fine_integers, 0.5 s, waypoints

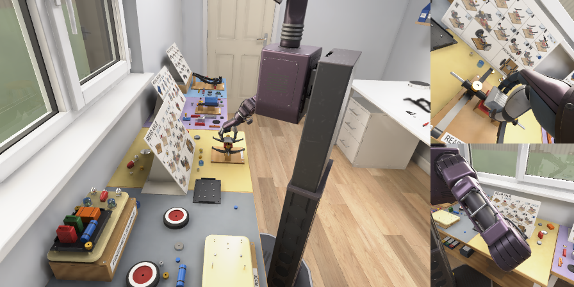R 328 -169 101, 0 2 -100, 87 49 1, 42, tips 13 11 105, 20 65 106, 5 65 104, -8 35 48, -18 35 44. Base. Camera -186 845 734, 43 -75 -50, -86 -52 3
32850,-16880,10091,-15754,-27073,-314,4224,1280,1054,10464,2034,6535,10572,456,6540,10448,-807,3526,4802,-1827,3500,4353,0,0,0

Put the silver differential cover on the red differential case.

32857,-16897,8840,-15761,-27067,-334,2722,1261,1880,10334,1966,6094,10494,431,6174,10343,-811,3537,4785,-1805,3502,4350,-5,-2,1
